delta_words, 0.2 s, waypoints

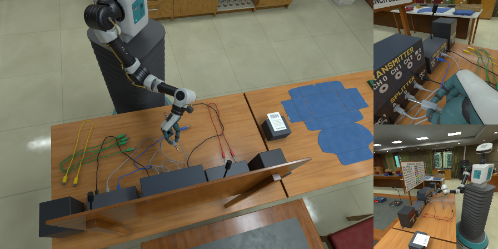R 24 1047 434, 27 79 -56, -90 0 -43, 2, tips 16 35 123, 16 59 125, 7 45 63, -10 43 55, -22 42 51. Base. Camera 1231, 7 89 45, 100 -8 0

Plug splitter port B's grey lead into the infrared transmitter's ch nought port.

R right 12 near 21 cw 10 close 2t501511496i502488495m500500500r500500500l500500501 B500500500
